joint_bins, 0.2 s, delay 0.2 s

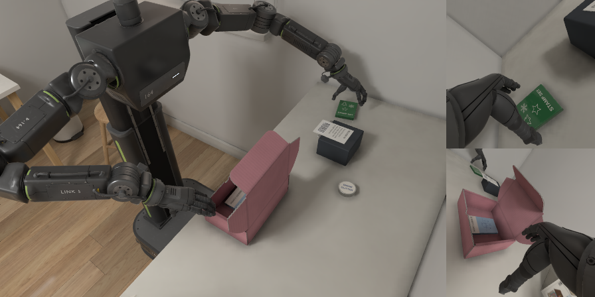R joints 33 85 -52 130 66 -30 11, 428 -239 962, 16 13 -98, 75 63 21, 81, tips 13 -15 101, 18 93 102, 3 94 103, -11 94 100, -24 93 83. L joints 40 71 -57 75 62 -36 24, 535 531 852, -1 3 -100, -97 -23 0, 81, tips 13 14 101, 17 -90 104, 3 -93 104, -11 -94 100, -23 -91 84. Torso joints 754. Base. Camera 837 -531 1665, -48 52 -71, 79 61 -9

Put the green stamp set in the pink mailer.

128 128 128 128 128 128 128 255 128 128 128 128 128 128 128 128 128 128 128 128 128 128 128 123 119 126 115 126 138 125 255 128 128 128 128 128 128 128 128 128 128 128 128 128 128 128 128 128 128 128
